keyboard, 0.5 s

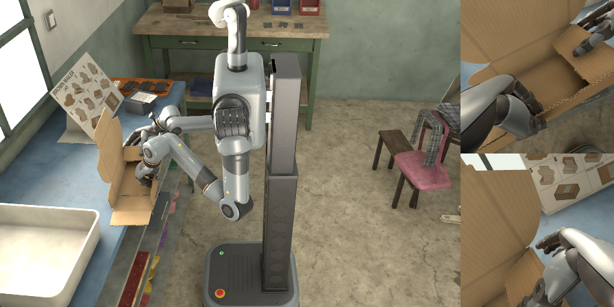R -437 1079 1437, -42 61 -67, -74 20 65, 96, tips 17 -9 122, 29 104 124, 6 107 125, -18 107 121. L -327 1091 1267, 30 91 28, 95 -29 -5, 0, tips 17 -37 123, 24 -51 125, 6 -52 124, -13 -52 121. Base. Camera 1981, -1 61 79, 100 2 0

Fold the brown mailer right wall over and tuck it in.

R> d13 f7 w8 i8 e17 l7 index 0 1 0
